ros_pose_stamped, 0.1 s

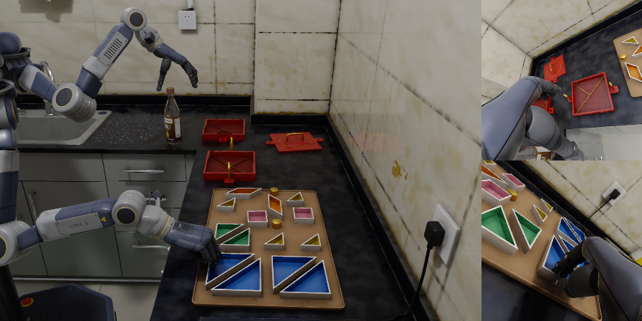R 515 -484 28, 29 -12 -95, 87 -38 32, 0, tips 15 39 125, 24 54 127, 6 54 127, -10 40 66, -22 40 60. L 569 25 329, 0 0 -100, -100 0 0, 96, tips 15 12 123, 21 -106 124, 4 -106 125, -13 -107 122, -28 -104 102. Base. Camera 319 -1216 684, 32 84 -45, 94 -35 0
right_pose: {position: {x: 0.5149, y: -0.4837, z: 0.0278}, orientation: {x: 0.824, y: 0.543, z: 0.090, w: 0.132}}
right_gripper: {position: 0.0001}
right_thumb: {thumb_x: 0.0151, thumb_y: 0.0388, thumb_z: 0.1252}
right_index: {index_x: 0.0241, index_y: 0.0540, index_z: 0.1266}
right_middle: {middle_x: 0.0062, middle_y: 0.0539, middle_z: 0.1268}
right_ring: {ring_x: -0.0097, ring_y: 0.0404, ring_z: 0.0662}
right_little: {little_x: -0.0217, little_y: 0.0395, little_z: 0.0598}
left_pose: {position: {x: 0.5688, y: 0.0251, z: 0.3291}, orientation: {x: -0.707, y: 0.707, z: 0.001, w: 0.000}}
left_gripper: {position: 0.0960}
left_thumb: {thumb_x: 0.0151, thumb_y: 0.0120, thumb_z: 0.1231}
left_index: {index_x: 0.0211, index_y: -0.1057, index_z: 0.1242}
left_middle: {middle_x: 0.0040, middle_y: -0.1062, middle_z: 0.1253}
left_ring: {ring_x: -0.0125, ring_y: -0.1069, ring_z: 0.1215}
left_little: {little_x: -0.0281, little_y: -0.1044, little_z: 0.1022}
base: {forward: 0.0000, left: 0.0000, turn_left: 0.000}

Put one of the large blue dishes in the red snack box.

right_pose: {position: {x: 0.5146, y: -0.4835, z: 0.0273}, orientation: {x: 0.825, y: 0.543, z: 0.090, w: 0.132}}
right_gripper: {position: 0.0004}
right_thumb: {thumb_x: 0.0167, thumb_y: 0.0543, thumb_z: 0.1180}
right_index: {index_x: 0.0225, index_y: 0.0476, index_z: 0.1224}
right_middle: {middle_x: 0.0057, middle_y: 0.0475, middle_z: 0.1215}
right_ring: {ring_x: -0.0098, ring_y: 0.0404, ring_z: 0.0632}
right_little: {little_x: -0.0207, little_y: 0.0395, little_z: 0.0578}
left_pose: {position: {x: 0.5686, y: 0.0252, z: 0.3288}, orientation: {x: -0.707, y: 0.707, z: 0.001, w: 0.000}}
